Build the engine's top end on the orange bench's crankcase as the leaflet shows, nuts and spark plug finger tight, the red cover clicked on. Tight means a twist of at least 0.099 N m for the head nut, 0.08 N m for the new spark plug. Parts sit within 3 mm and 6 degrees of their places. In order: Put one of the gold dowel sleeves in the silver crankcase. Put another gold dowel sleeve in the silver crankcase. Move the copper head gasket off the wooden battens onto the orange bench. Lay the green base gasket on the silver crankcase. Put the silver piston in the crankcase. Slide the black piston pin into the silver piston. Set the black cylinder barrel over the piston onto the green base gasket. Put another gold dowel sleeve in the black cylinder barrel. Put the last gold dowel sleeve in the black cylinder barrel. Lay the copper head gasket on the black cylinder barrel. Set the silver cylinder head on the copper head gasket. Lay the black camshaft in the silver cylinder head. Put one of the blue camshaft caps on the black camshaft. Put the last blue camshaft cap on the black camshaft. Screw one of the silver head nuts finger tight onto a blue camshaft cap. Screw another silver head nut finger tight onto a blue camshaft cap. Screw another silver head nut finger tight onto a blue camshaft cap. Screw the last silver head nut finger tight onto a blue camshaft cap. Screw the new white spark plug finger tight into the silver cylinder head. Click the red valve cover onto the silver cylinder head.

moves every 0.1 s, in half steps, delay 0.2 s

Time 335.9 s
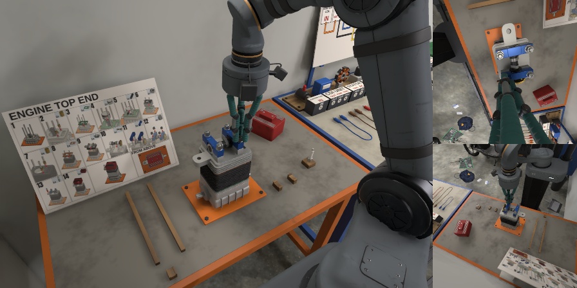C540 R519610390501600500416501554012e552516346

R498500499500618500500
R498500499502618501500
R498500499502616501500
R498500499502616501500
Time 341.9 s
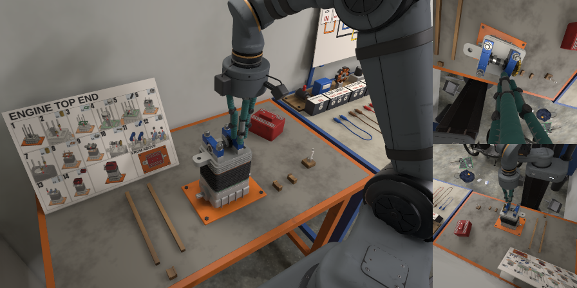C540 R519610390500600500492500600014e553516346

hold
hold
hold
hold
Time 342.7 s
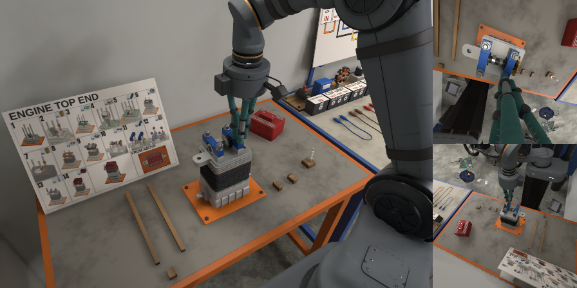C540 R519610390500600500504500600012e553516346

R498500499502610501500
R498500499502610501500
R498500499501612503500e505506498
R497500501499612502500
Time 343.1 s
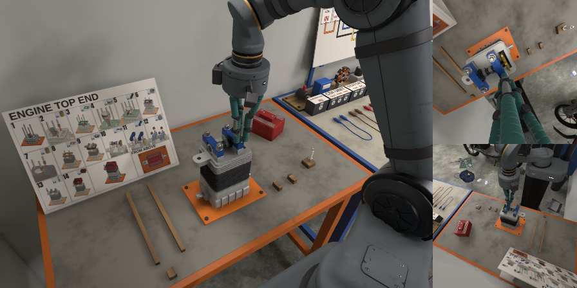C540 R519610390501600500576499565012e552516346

R498500499501610503500
R497500501502610501500
R497500501500612500500
R497500501500608500500
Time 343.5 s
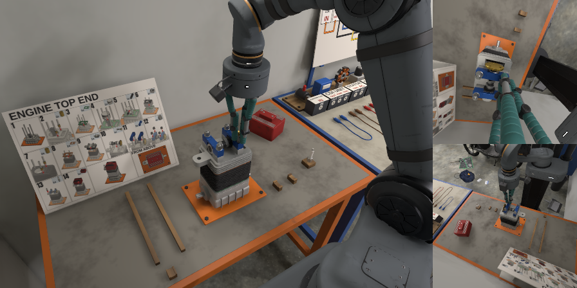C540 R519610390500600500599500487012e553517346

R497500501502588501500
R498500499502568501500
R498500499502558501500
R497500501500556500500
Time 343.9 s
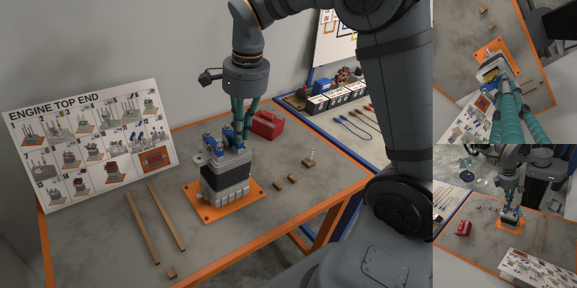C540 R519610390500600500563500422012e553516346

R497500501500554500500e502510501
R497500501500552500500
R498500499501542503500
R497500501501528503500
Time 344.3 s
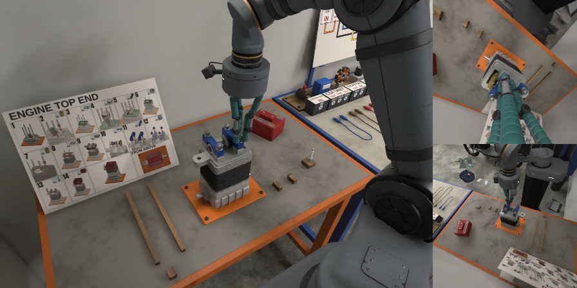C540 R519610390501600500526500403012e553517346

R497500501500520500500
R500500500500496500500
hold
hold
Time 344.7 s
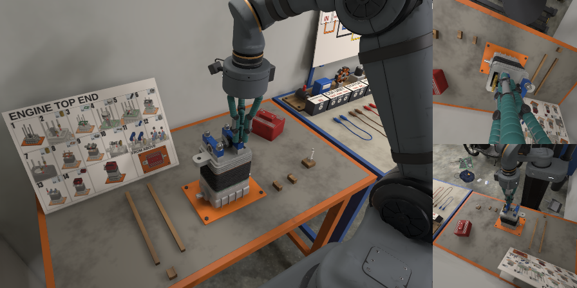C540 R519610390500600501504501400012e553517346

hold
hold
R500500500500498500515
R500500500500498500510
hold
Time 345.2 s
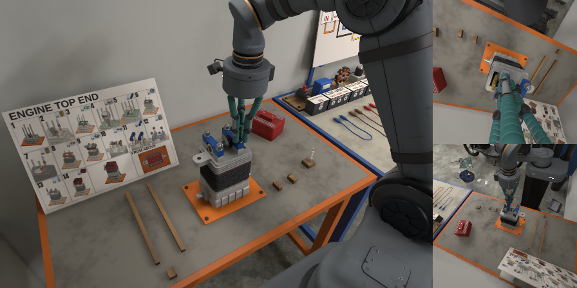C540 R519610390500600501507501400012e553517345

hold
R500500500
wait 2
R500492500500500500508
R503482503
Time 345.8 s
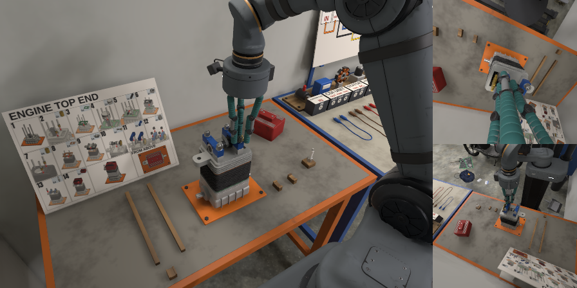C540 R519610390500600501508501400022e553517345

R517466511500492500500
R533458520500478500500
R554472531500462500500
R571494542500448500500
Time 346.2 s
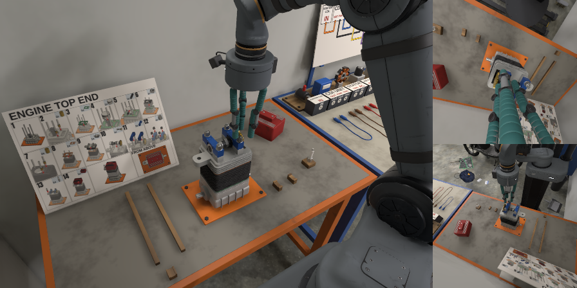C540 R522605391500600501512501401030e554516345

R581524546498442499500
R581546546501442498500
R580560548501440498500
R579562545500440500500
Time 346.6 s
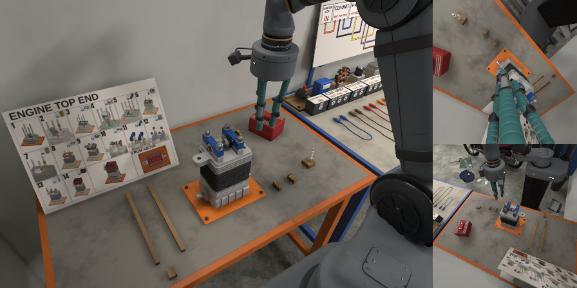C540 R535604399500600500544500410030e561516348

R581562546500442500500
R581562546502442501500
R578562547502442501500e538542539
R578562547502440501500e540548540
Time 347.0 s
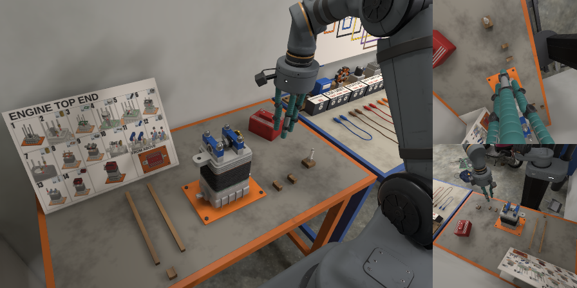C540 R554619410500600499581500442030e567522356

R579562545502440501500
R578560547503442499500
R574558546503444499500
R568554541503448499500
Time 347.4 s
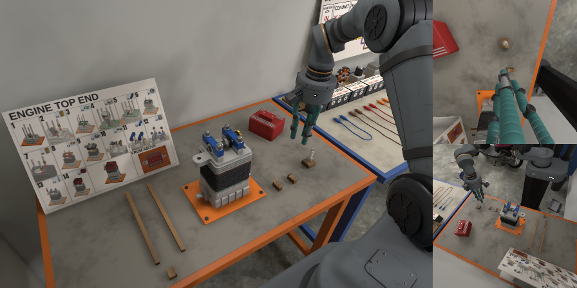C540 R572633419499600499598501482030e575532366

R552542530503460499500
R535526521503474499500
R515512511503488499500
R503502503500496500500
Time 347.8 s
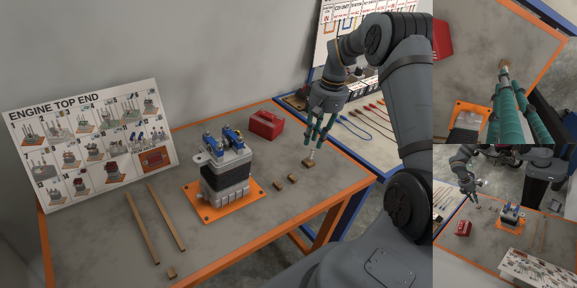C540 R584643426499600499599501514030e582542374

R500500500
hold
hold
R501506498503500499500
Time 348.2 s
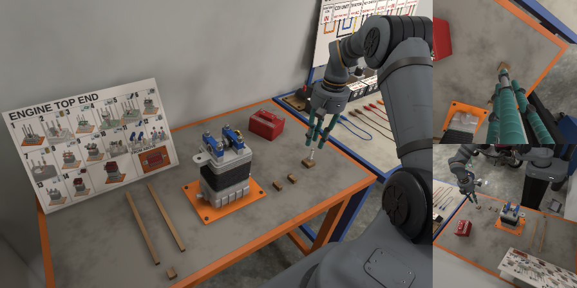C540 R586644428499600499598501520030e583544375

R502516496
R500528496
R499538497
R500542500
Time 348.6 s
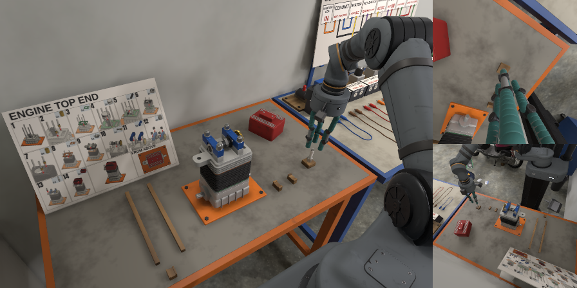C540 R586646427500600501598500520030e584544375

R500540500
R500530500
R500520500
hold
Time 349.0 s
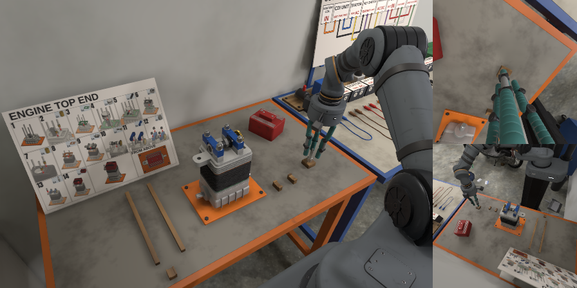C540 R586654427500600500598500520030e584549377

hold
R500500500
hold
hold
R501504498
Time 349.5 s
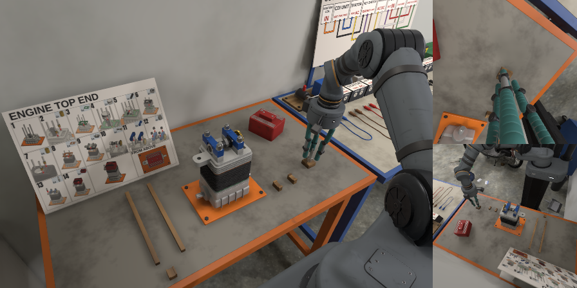C540 R586657427500600501598500520030e584550378

R501508498
R500512500
R500512500
R500512500
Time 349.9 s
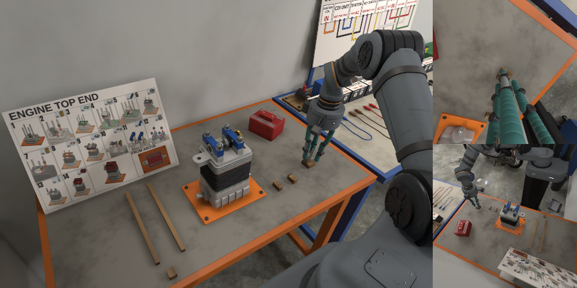C540 R586658427500600500598500520030e584551378

R501512498
R500508500e503514499
R500504500e502506496
Re501502498
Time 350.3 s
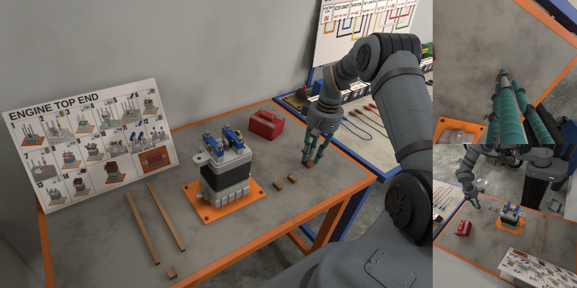C540 R586661427500600500598500520030e584552378

hold
hold
R500500500500500500470
hold
hold
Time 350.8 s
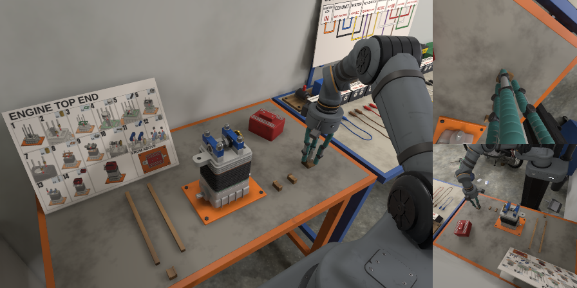C540 R586661427500600501598500520030e584553378

hold
hold
hold
hold
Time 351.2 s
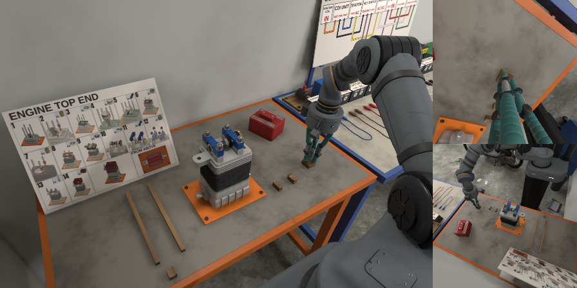C540 R586661427500600501598500520016e584553378

hold
hold
hold
R500494500
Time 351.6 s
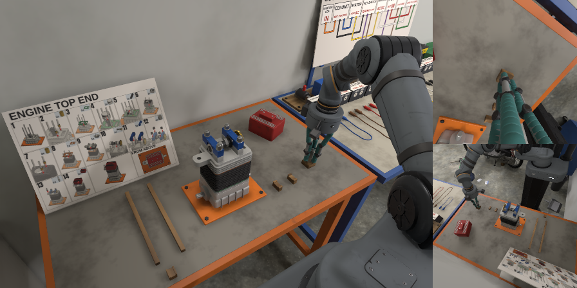C540 R586661427500600501598500520015e584553378

R498484499
R492470494500492500500
R479458489500480500500
R460446481498462499500
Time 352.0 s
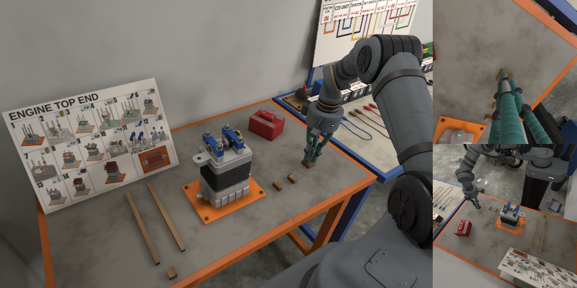C540 R586659427500600501598500520015e584552378

R442438472498446499500
R431432467498436499500
R428432464498434499500
R428432466498432499500
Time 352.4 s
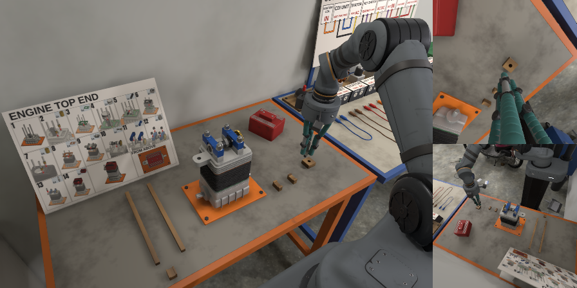C540 R578648423500600501589500545015e580543373

R426432465498430499500
R426432465498430499500
R426432465498432499500
R426432465496432498500
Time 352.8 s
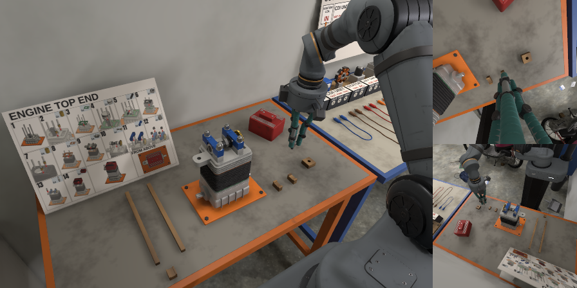C540 R563633416500600502557499582015e571531364

R426432465496430498500
R426432465498430499500e470476468
R426432465498432499500
R426434465498430499500
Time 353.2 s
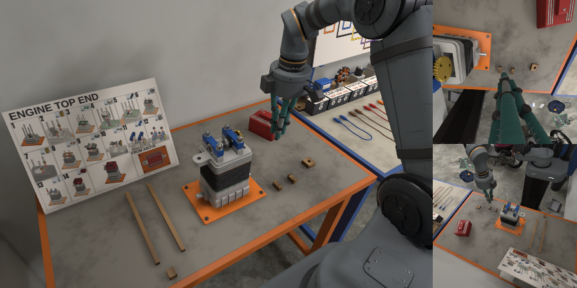C540 R547619408501600501509499600015e564522356

R424438464498428499500
R418450462498424499500
R415460461498422499500
R411476459498418499500
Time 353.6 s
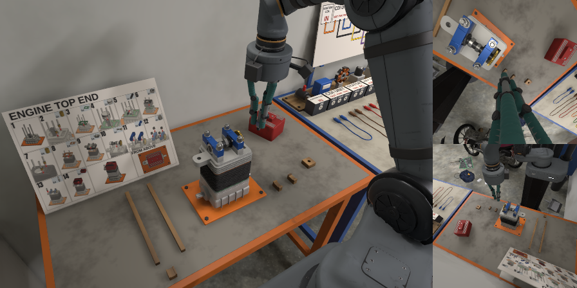C540 R531604401501600501457499590015e558517350

R407490457498414499500
R405502457498412499500
R408510456498414499500
R423526462499428502500
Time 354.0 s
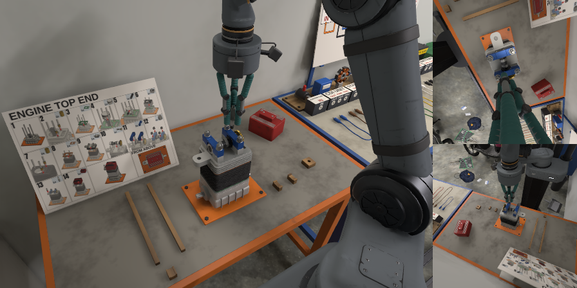C540 R511599392501600501413501549015e548516347

R442544472499444502500e464522503
R467558484499468502500
R487560495499486502500
R498546499
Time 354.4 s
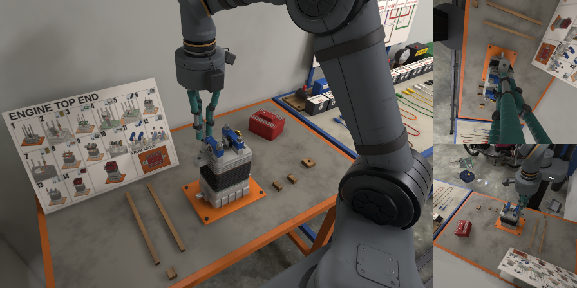C540 R494604384502600500400502496015e537518347

R502526501
R503510499
hold
R500500500
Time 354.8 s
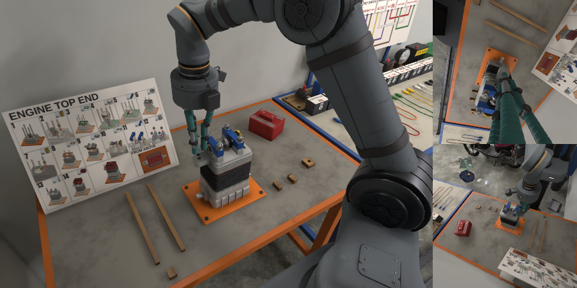C540 R493614384501600500401501490015e535522348

hold
hold
R502504501
R503508499501500503500
R501512498
